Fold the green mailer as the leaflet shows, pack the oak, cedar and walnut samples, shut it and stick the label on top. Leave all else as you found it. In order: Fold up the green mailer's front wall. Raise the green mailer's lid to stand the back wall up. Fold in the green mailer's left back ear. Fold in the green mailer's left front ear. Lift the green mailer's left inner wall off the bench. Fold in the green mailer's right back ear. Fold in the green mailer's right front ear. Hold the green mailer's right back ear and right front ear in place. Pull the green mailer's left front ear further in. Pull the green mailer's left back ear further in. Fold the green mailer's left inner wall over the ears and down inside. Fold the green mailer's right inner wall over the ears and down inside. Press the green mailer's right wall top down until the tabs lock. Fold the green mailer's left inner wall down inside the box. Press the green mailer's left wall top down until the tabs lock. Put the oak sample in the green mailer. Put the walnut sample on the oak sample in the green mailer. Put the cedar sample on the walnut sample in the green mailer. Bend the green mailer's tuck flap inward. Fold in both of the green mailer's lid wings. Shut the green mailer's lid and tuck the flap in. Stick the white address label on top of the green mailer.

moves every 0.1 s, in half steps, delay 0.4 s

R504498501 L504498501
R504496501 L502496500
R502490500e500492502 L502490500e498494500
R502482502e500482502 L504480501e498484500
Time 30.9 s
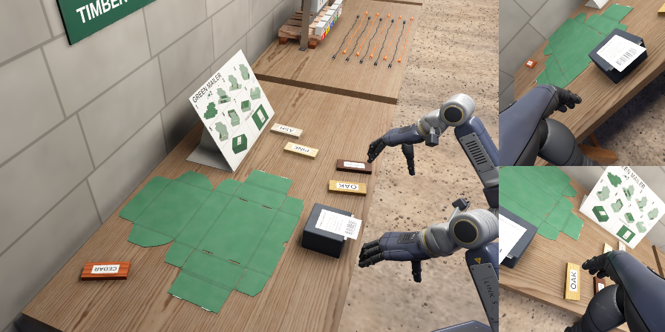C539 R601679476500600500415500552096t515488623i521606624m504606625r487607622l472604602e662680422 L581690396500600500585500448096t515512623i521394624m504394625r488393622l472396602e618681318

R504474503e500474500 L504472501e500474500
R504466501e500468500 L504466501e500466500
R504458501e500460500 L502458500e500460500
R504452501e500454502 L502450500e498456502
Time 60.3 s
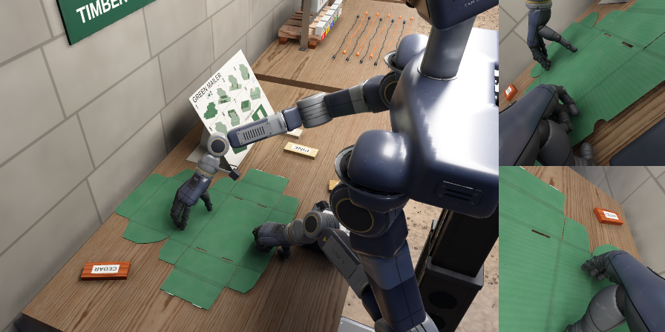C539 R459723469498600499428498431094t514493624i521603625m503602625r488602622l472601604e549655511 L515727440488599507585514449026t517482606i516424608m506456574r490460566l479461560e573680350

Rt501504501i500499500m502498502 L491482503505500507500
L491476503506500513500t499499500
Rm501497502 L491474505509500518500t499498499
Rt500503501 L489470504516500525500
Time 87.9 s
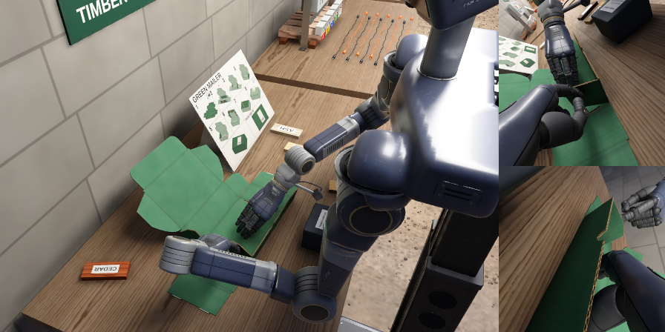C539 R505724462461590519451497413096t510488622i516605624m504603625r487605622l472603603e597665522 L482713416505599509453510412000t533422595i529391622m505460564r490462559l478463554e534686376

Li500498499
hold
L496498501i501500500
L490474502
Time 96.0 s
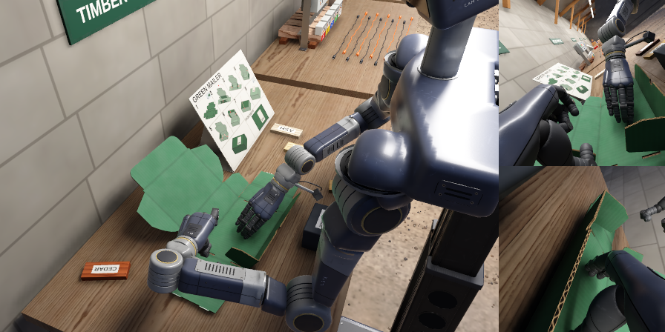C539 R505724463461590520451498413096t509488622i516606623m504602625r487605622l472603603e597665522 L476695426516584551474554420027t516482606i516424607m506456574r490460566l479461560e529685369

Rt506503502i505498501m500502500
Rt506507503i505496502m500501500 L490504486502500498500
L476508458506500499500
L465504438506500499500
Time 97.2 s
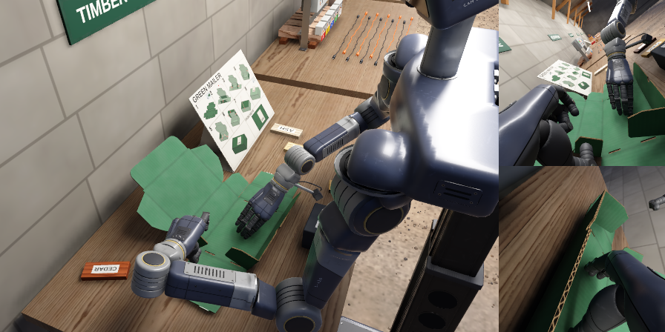C539 R505724462461590519451497413096t509488622i516605624m503603625r487605622l472603603e597665522 L471690417515587547474550417027t516482606i516424607m506456574r490460566l479461560e523683366

Rt506505502i505498501 L490532484487508506500e491494480
Rt506506502 L483562467474514512500e482488461
Rt506507503i505497502m501500500 L480574458470516514500e481486465
Rt506509503m500499500 L480574458470516512500
Rt506507503 L483578465472514512500
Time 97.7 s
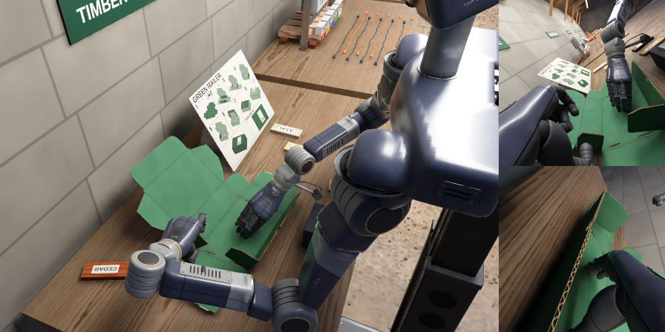C539 R505724462461590519451497413096t509487622i516605624m504603625r487605622l472603603e597665522 L470687413514588545473547416027t516482606i516424607m506456574r490460566l479461560e521682365

Rt506508503 L486578474478512511500
L492570485487508506500
Rt506506503 L497558495493504503500
Rt506505502i505496502m501501500 L500552502
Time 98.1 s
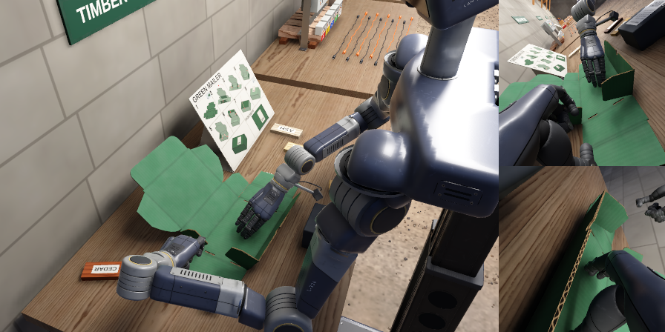C539 R505724462461590519451497413096t509487622i516605624m504603625r487605622l472603603e597665522 L466700406511596527462529412027t516482606i516424607m506456574r490460566l479461560e517679359

Rt506504502i505497502 L501548504
L500542502
Rt506503502 L500534502
Ri505498501 L503520507
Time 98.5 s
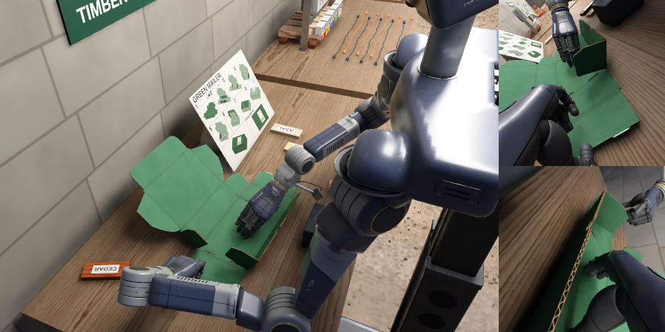C539 R505724463461590519451497413096t509488622i516606624m503603625r487605622l472603603e597665522 L464717400506599513453514413027t516482606i516424607m506456574r490460566l479461560e517679358

L506506513
L508500515500498498500
Rt506507503i505497502 L506496513
L502488510505494497500t500501500
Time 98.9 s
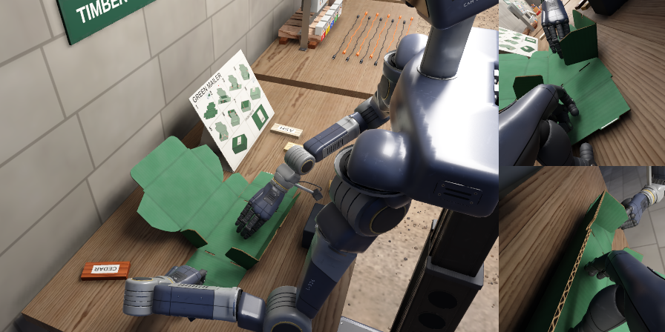C539 R505724462461590519451497413096t509488622i516605624m504603625r487605622l472603603e597665522 L464727401506599513453514413027t516482606i516424607m506456574r490460566l479461560e518680359

Rt506508503m501500500 L503482509507492497500
Rt506507503 L501478506511492496500
Rt506505502 L499476504515492492500
Rt506504502i505497502 L499474504526490488500
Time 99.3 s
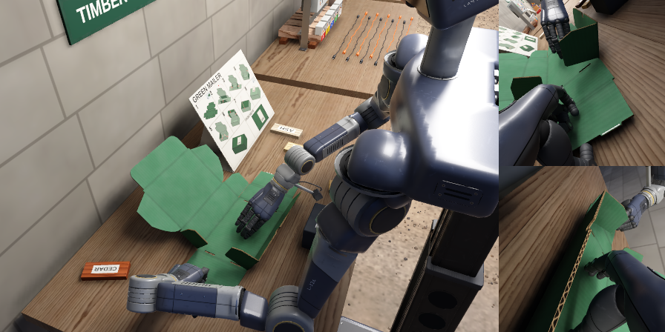C539 R505724462461590519451497413096t509487622i516605624m504603625r487605622l472603603e597665522 L465726403506599512454514412027t516483606i516424607m506456574r490460566l479461560e519681360

L501470506535490485500
Rt506503502 L503468507539490484500
Ri505498501m500501500 L505468509541490484500
L506472515536488487500
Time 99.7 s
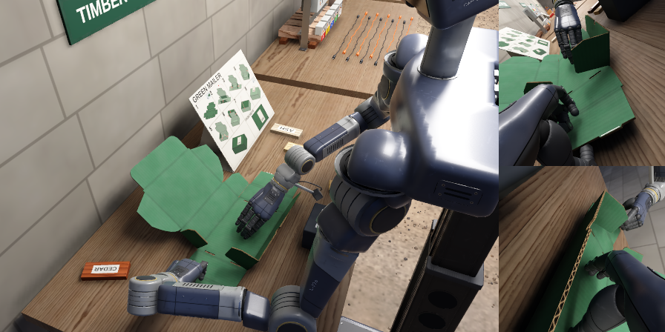C539 R505724463461590519451497413096t509488622i516606624m504603625r487605622l472603603e597665522 L465723404508598519459520411028t516483606i516424607m506456574r490460566l479461560e520681360

Rt506504502 L507474519530488490500
Rt506505502 L511476522523488493500
Rt506506502i505498501 L511478522517490495500
Rt506507503i505497501m501500500 L508488515509494497500
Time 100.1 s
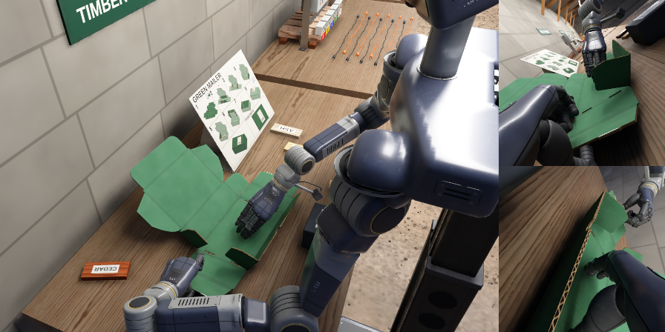C539 R505724462461590519451497413096t509487622i516605624m504603625r487605622l472603603e597665522 L466715407517586548471550419028t516483606i516424607m506456574r490460566l479461560e521681361

Rt506508503m500499500 Lt500499500
Rt506507503
L500502502
Rt506508503 L501498506498502500500
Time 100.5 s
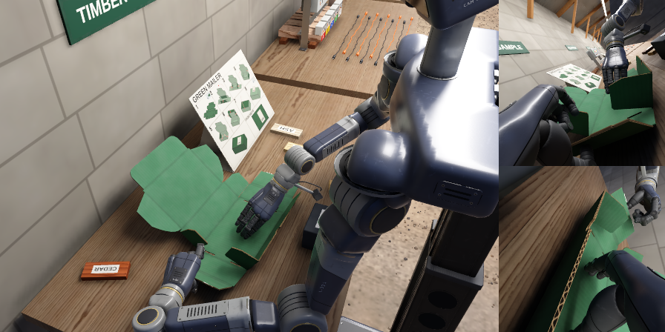C539 R505724462461590519451497413096t509487622i516605624m504603625r487605622l472603603e597665522 L468709412516575564481566427028t516483606i516424607m506456574r490460566l479461560e526683363

L510480524490512502500
R503526509t506506502i505498501m501501500 L520460542481520505500
L525452550481510505500e504502503
Rt506507503 L524452552485498504500
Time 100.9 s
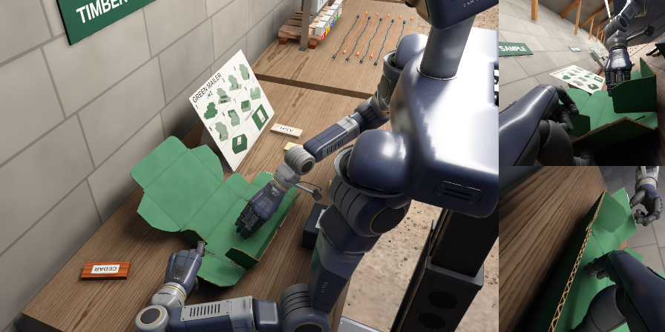C539 R505724462461590519451497413096t509487622i516604624m503603625r487605622l472603603e597665522 L469708412516574565482567428027t516482607i516424607m506456574r490460566l479461560e527684363

L528458555490496502500
Rt506506503 L530466557491498503500
Rt506507502 L530476557493500503500
Rt506507503 L526482553493500503500r501501499
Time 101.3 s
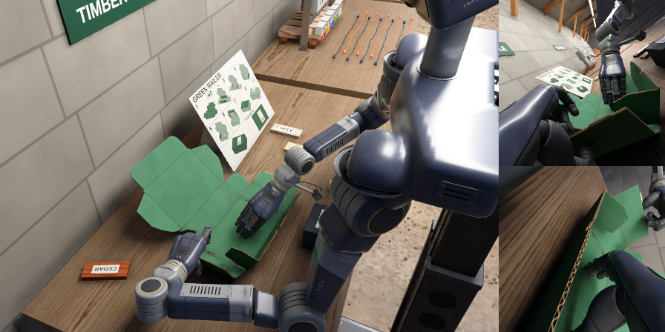C539 R505724462461590519451497413096t509486622i516604624m504603625r487605622l472603603e597665522 L472702419519581555473558423027t516482607i516424607m506456574r490460566l479461560e526684364

Rt506506502 L517492533
Rt506504502 L504498511500498500500
Ri505498501
Rt506503502 L497502495r499500500
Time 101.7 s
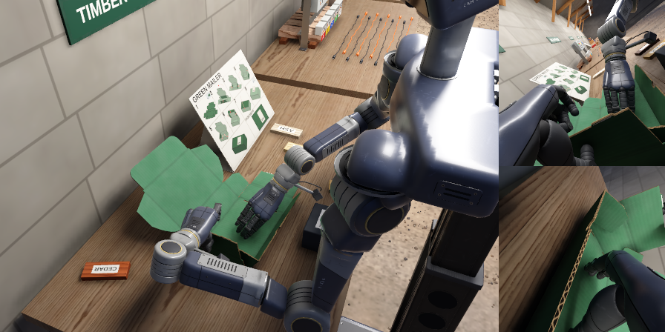C539 R505724462461590519451497413096t509487622i516604624m504603625r487605622l472603603e597665522 L479694431516586549473551419028t516483607i516424607m506456574r490459567l479461560e529685366

L484506471504500499500t500500499
Ri505499501 L470508445507500497500
Rt506503502 L462500431
L464486434500500500500
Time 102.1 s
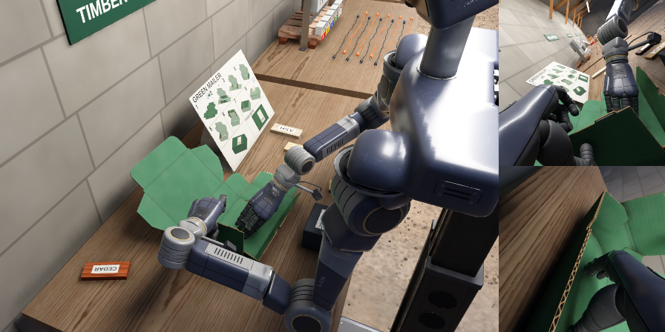C539 R505724462460590519451497413096t509488622i516605624m504603625r487605622l472603603e597665522 L481693435515587547473550418027t516482607i516424607m506456574r491460566l479461560e530685367

L463472436491500503500
L467466440487500504500t500501500
L479476464
L494492489
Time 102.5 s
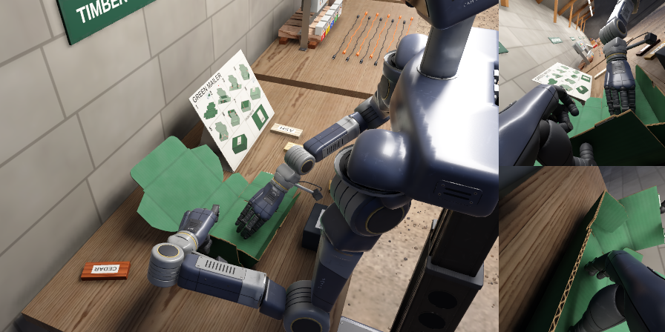C539 R505724463460590519451497413096t509488622i516606624m504604625r487605622l472603603e597665522 L476693426516585550474553419027t516482606i516424607m506456574r490460566l479461560e528684365

L500500500498502500500
hold
hold
Lt501502504i500497506m500500505r500500501
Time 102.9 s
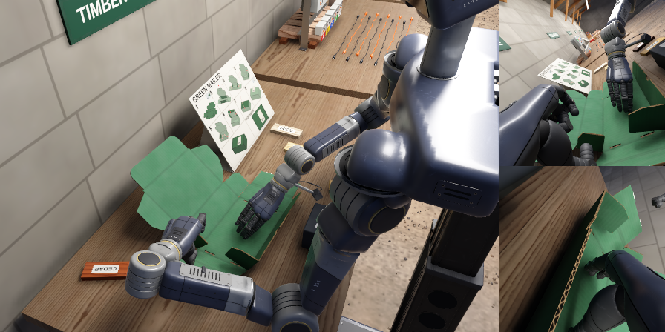C539 R505724463461590519451497413096t509488622i516606624m504604625r487605622l472603603e597665522 L469688414514588545473548416027t516482606i516424607m506456574r490460566l479461560e521682362

Lt502509512i500487514m499497520r500501514l500501504
Lt499519517i501477516m498477542r499489539l501500525
Lt497525512i503476509m498446544r495453553l497477545
Lt499519505i505486503m499448529r498436539l492442539
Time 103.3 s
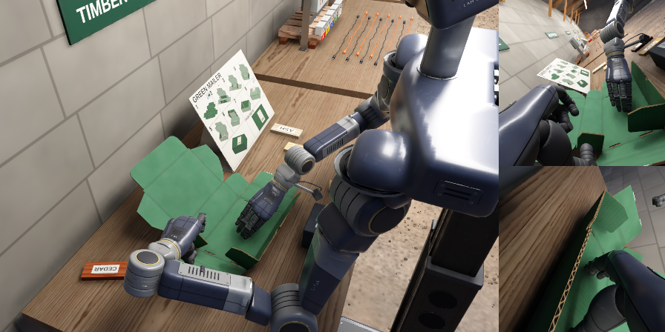C539 R505724463461590519451497413096t509488622i516606624m504604625r487605622l472603603e597665522 L469687414514588545472547416028t516483606i516424608m506456574r490460566l479461560e520681362

Lt500511499m500465508r499452516l492438517
Lt500504499i502499500m500482500r501478500l497461498
Li501499500r501489498l500484494
Lr500492499l500494497
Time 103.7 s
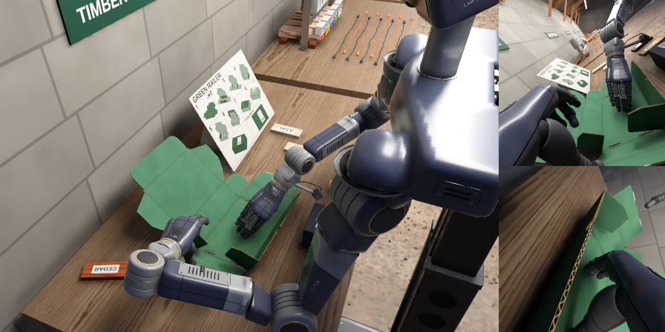C539 R505724463461590519451497413096t509488622i516606624m504604625r487605622l472603603e597665522 L469687414514588545472547416081t515505624i518397624m504421623r487435617l478452598e520681362

R501514506i504498501 L505500507496500501500t500489501i500509501m500507499r500505499l500504502
R500482510t506502501m500501500l500501500 L520498527483502505500t500483502i500512502m500512500r500511500l500510505
R502444512t505500501i504499501m500502500r500501500 L537494546472502510500t500485501i500513501m500512500r500511500l501509504
R502416510500502498500i502501500l500501499 L546492554468502513500t500489500i500511500m500512500r500512500l501509503e501502506
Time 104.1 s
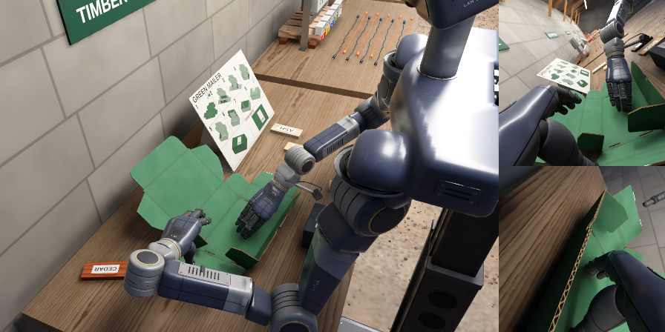C539 R505724463461590519451497413096t509488622i516606624m504604625r487605622l472603603e597665522 L469687414514588545472547416096t515512623i521394624m504394626r488396622l472398604e520681362

R506410515496502497500r500501500 L548496554468504511500t500496500i500509500m500505500r500505500e495498507
R507418531489502494500 L546510558472504510500t500497500i500502500m500505500r500504500l499502501e496498514
R506430554483502491500e514436541 L541524561478502509500t500498500m500501500r500503500
R505448574476504486500e536456526 L539536565483500505500t500492500i500501500m500502500l499498499
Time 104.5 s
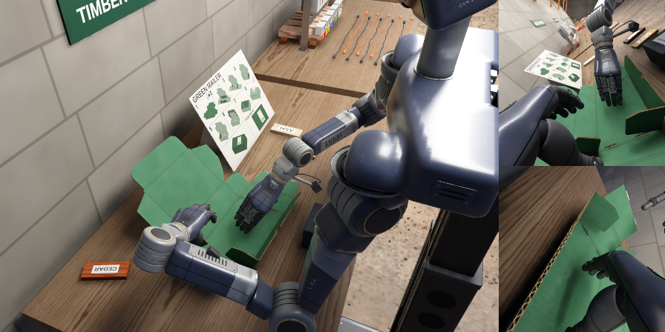C539 R504719464463591520451499413096t514490624i520603625m504605625r487605622l472602603e596663524 L473688419512593534470536412077t515498625i521406626m504405625r488405622l472406607e521682363

R507460584468504483500e545472513 L538542569487500504500t500499500m500503500
R507464588466504485500e536482505 L538546567487500506500t500495500
R507464586466502485500 L534552558489500506500t500503500
R509466584466502485500 L524564542491500503500
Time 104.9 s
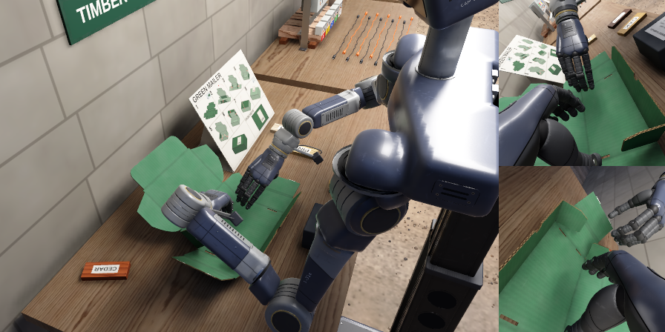C539 R506701471467593514449495414096t515489623i521605624m504606625r487606622l473601604e597652532 L482690431504599513466514407065t515492625i521412626m504412625r488412622l472413610e521682365

R507470574470502485500 L516576525496500501500
R504482539483502491500 L509584509
L502582500
L501564496
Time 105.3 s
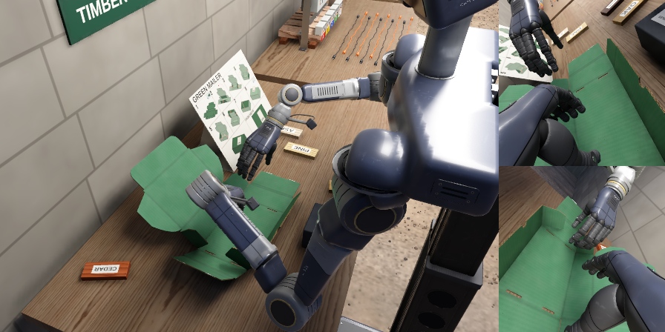C539 R508692492480597489445479419096t515489623i521605624m504606625r487606622l473601604e605648533 L490702446501600501466501406060t515489625i521414626m504415625r488414622l472412609e522683369

R501500496 L501546496
L500534498
L501528496
L501528496t499500500m500499500
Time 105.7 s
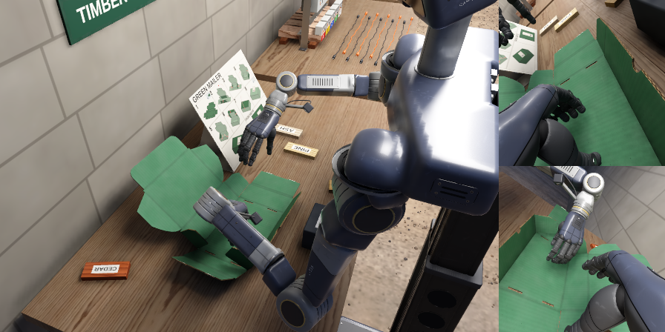C539 R508689500484596478443473422096t515489623i521605624m504606625r487606622l473601604e605648533 L491717448500600500466500406062t515491625i521414626m504415625r488414622l472412609e528685370

L501528496498500500500
Li500499499
hold
Li500498500m500498501
